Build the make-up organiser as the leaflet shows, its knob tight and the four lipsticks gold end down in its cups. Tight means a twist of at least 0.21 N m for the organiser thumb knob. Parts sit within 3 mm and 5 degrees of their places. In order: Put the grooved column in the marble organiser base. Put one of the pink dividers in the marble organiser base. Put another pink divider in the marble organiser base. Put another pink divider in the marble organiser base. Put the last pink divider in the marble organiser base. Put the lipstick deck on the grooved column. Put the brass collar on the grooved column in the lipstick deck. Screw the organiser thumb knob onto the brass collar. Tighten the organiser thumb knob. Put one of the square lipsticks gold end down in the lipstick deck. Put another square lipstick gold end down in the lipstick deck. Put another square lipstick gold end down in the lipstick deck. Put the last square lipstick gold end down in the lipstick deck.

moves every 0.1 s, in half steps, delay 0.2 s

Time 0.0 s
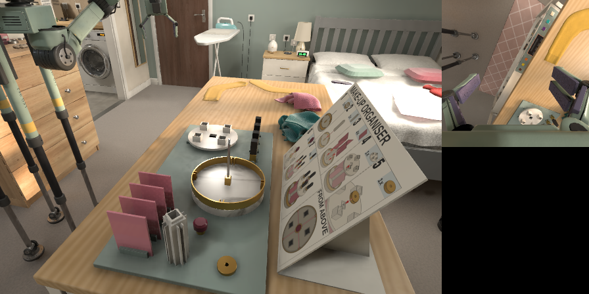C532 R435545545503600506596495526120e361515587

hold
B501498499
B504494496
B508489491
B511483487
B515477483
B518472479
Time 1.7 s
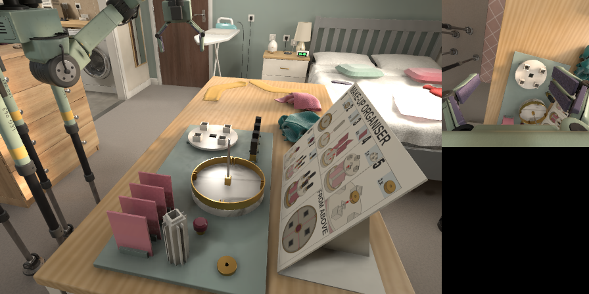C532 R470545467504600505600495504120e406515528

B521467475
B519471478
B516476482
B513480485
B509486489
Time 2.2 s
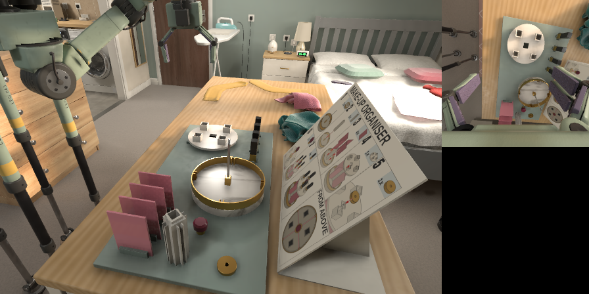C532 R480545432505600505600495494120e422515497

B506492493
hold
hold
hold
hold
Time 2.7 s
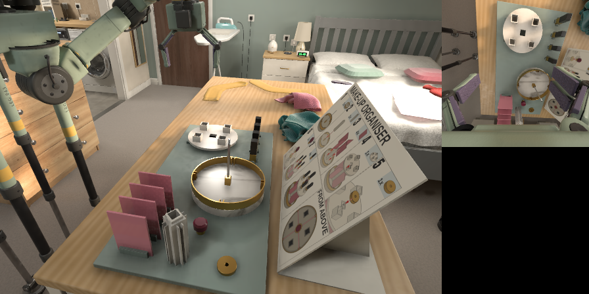C532 R482545422505600505600495492120e427515486

hold
hold
R501484498500508500500
R500468494500516500460
R498464480500526500460
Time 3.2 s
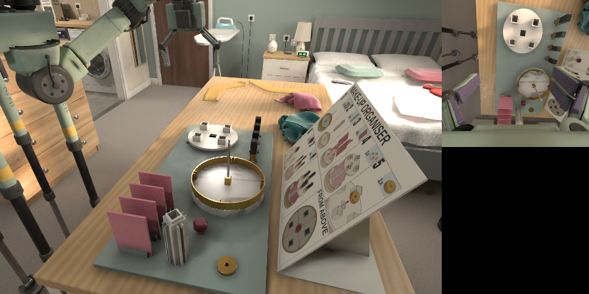C532 R482545422505600504599495491120e427515487

R500472464502532501460
R501486448502536501460
R502498435502538501460
R500504432500538500460
R501504430499538502463
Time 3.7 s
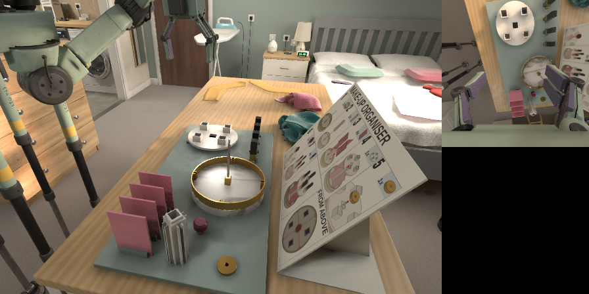C532 R482538413506600504593496464098e431513481

R500504432499538502500
R500504432500538500500e539510456
R500504434500536500500
R500504432500538500500
R500504432500538500500
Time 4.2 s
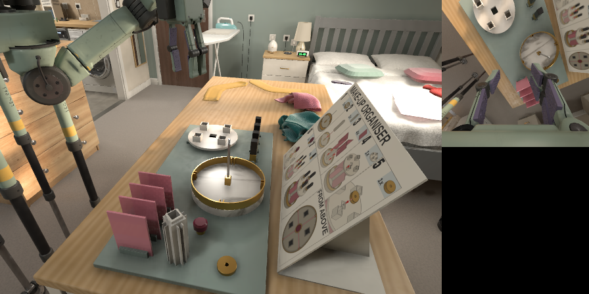C532 R482539394506600502574497433056e442514469

R500504432500538500500
R500504432500538500500
R502504433500536500500
R500504432500536500500
R500504434500538500500
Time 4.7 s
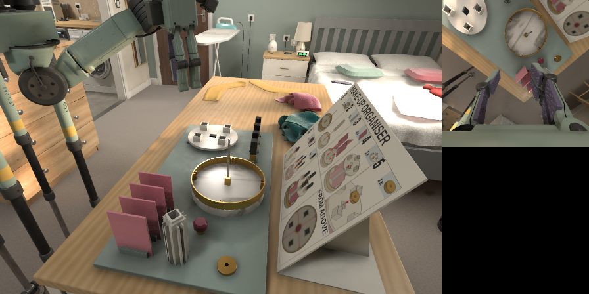C532 R482540376505600501546498411056e450515455

R500504432500538500500
R500504432500538500500
R500504432500538500500e515514438
R500504432500538500500
R500506434500538500500
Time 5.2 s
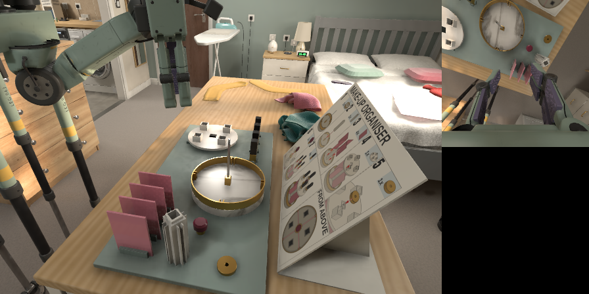C532 R482541357504600500512500401056e455516438

R499510436500538500500
R501516441500536500500
R501524448500536500500
R501532456500538500500
R499538461498538499500
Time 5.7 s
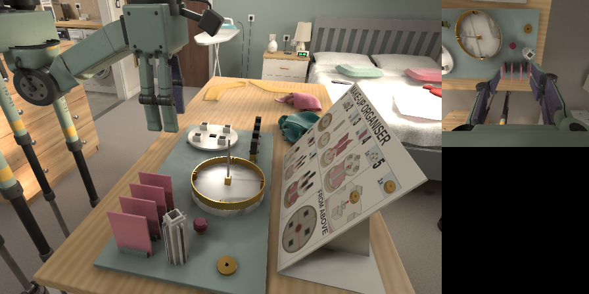C532 R482544340503600500477500403056e457519421

R499544466498536499500
R501550473500534500500
R501558479502536501500
R501566485500536500500
R500572489499534502500
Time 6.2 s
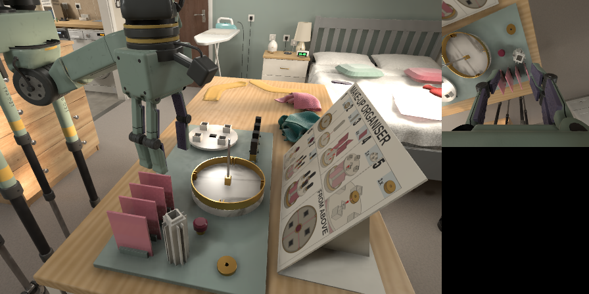C532 R482556331502600499446500416056e459526414

R499570496499532502500e510524514
R501560498500526500500e505512515
R500544500500518500500
R498522499500510500500
R500506500
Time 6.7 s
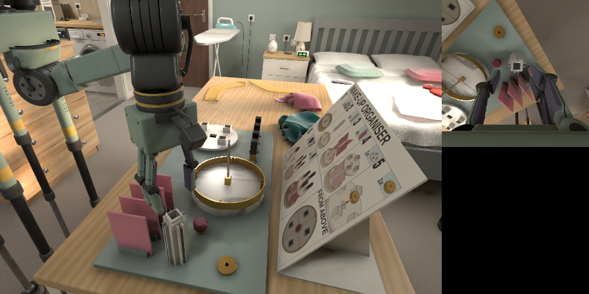C532 R482573329501600499424500435056e462533415

hold
hold
R501518498
R501536498
R499554497499498502500
R499564497499498502496
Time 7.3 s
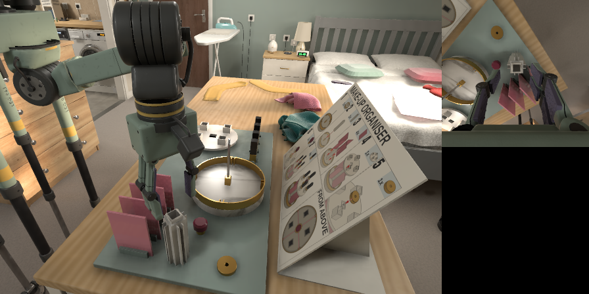C532 R482576329502600499422500437056e462535416

R501560498
R501548498
R498540499
R500532500
R500518500
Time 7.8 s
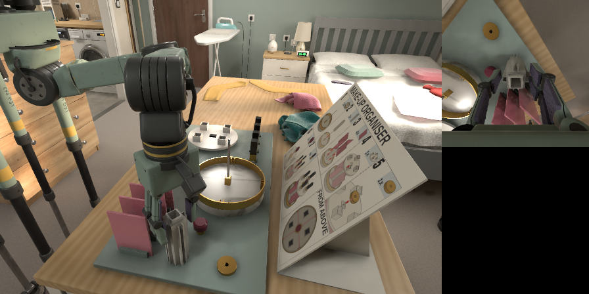C532 R482591328501600499423500437052e464543417

hold
hold
hold
R500500500500500500460
R500500500500500500460
R500500500500500500460
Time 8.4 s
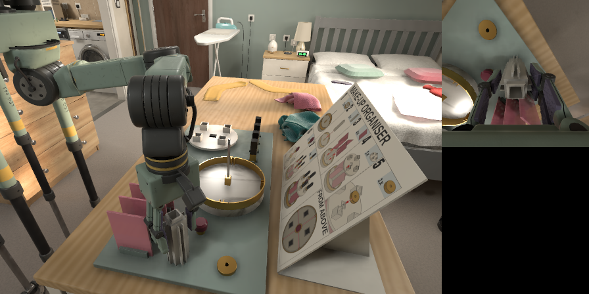C532 R482596328501600498423500437053e465545417

R500500500500500500460
R500500500500500500490
R500500500500500500490
R500500500500500500490
hold
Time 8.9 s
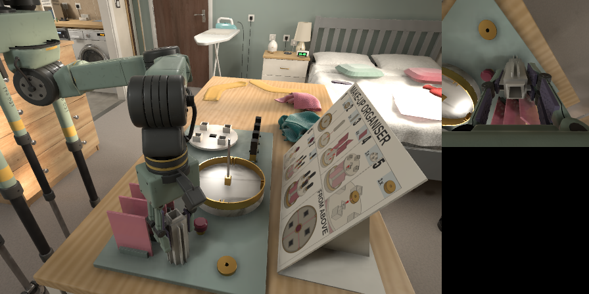C532 R482596328501600498423500437043e465545417

R500488500
R500466500
R506438508500496500500
R513414524500490500500
R523412544500482500500
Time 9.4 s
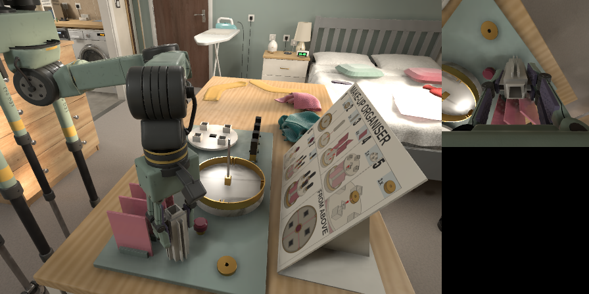C532 R482591328501600498423499436043e464543417

R533418564500474500500
R539430577502468501500
R541434582502466501500
R541438582502466501500
R541436582500468500500
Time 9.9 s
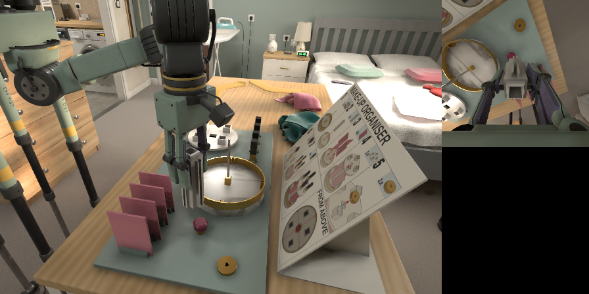C532 R490569344501600499439500421043e462532426

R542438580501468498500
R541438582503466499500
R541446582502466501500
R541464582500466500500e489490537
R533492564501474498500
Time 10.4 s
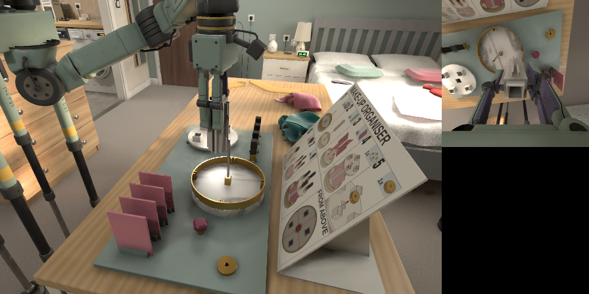C532 R501553366502600499466500406043e458523439

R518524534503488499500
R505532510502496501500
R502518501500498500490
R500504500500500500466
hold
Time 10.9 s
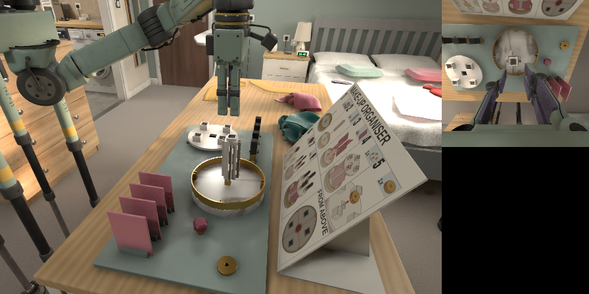C532 R507554377502600500482500402034e457524446

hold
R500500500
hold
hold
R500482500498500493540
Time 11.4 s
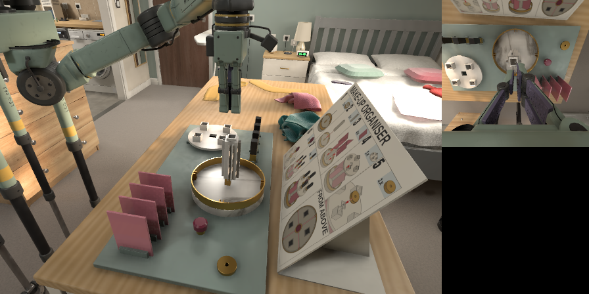C532 R507554377502600500481500402000e457524447

R502460501496500486540
R500438500497498478540
R500428500495498471540
R497430501494500468540
R494442506495500466539
